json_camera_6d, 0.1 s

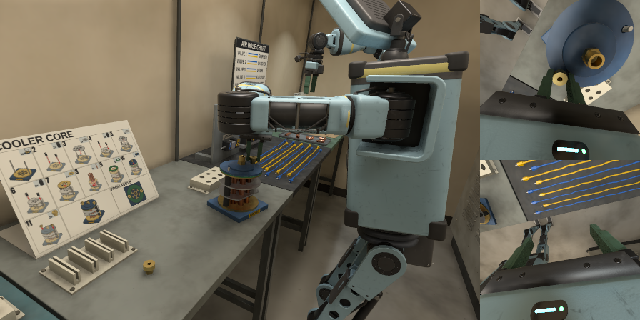R 320 -321 1296, -9 94 32, 46 -25 85, 110. L 48 -9 1012, -8 94 32, -100 -9 2, 26. Base. Camera 493, 9 -94 -32
{"right": {"position": [0.320, -0.321, 1.296], "rotation": [-0.886, -0.224, 0.407, 0.456, -0.251, 0.854], "gripper": 0.110}, "left": {"position": [0.048, -0.009, 1.012], "rotation": [-0.045, 0.321, -0.946, -0.996, -0.093, 0.015], "gripper": 0.026}, "base": [0.000, 0.000, 0.000]}

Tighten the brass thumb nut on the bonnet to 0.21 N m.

{"right": {"position": [0.320, -0.321, 1.296], "rotation": [-0.886, -0.224, 0.407, 0.456, -0.251, 0.854], "gripper": 0.110}, "left": {"position": [0.048, -0.009, 1.012], "rotation": [0.137, 0.334, -0.933, -0.987, -0.034, -0.157], "gripper": 0.040}, "base": [0.000, 0.000, 0.000]}
